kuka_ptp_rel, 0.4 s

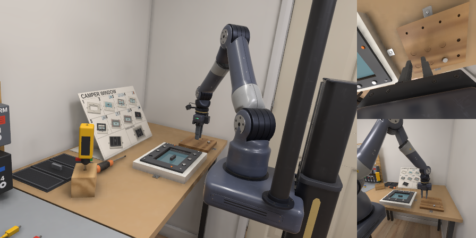R joints 48 43 93 0 45 -49, 354 -322 70, 0 1 -100, 2 -100 -1, 26. Torso joints 532. Base. Camera -28 899 481, 37 -90 -25, -91 -40 11

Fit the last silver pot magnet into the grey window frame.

PTP_REL {A1 8.46, A2 4.90, A3 -8.21, A4 -0.05, A5 3.27, A6 -8.44}
